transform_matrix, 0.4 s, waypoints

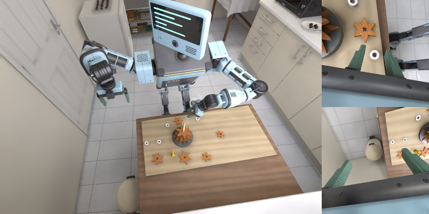R 392 -407 1152, 0 0 -100, 0 100 0, 110. L 338 21 836, -18 -56 -81, -95 30 1, 42. Base. Camera 899 -219 1769, -57 4 -82, 14 99 -5
right matrix: -1.000 0.000 0.001 0.392 0.000 1.000 0.001 -0.407 -0.001 0.001 -1.000 1.152; gripper: 0.110
left matrix: -0.241 -0.953 -0.184 0.338 -0.772 0.304 -0.559 0.021 0.588 0.007 -0.809 0.836; gripper: 0.042
base: 0.000 0.000 0.000

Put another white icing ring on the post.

right matrix: -1.000 0.000 0.001 0.392 0.000 1.000 0.000 -0.407 -0.001 0.000 -1.000 1.152
left matrix: -0.274 -0.934 -0.232 0.330 -0.738 0.358 -0.572 0.022 0.617 0.015 -0.787 0.815
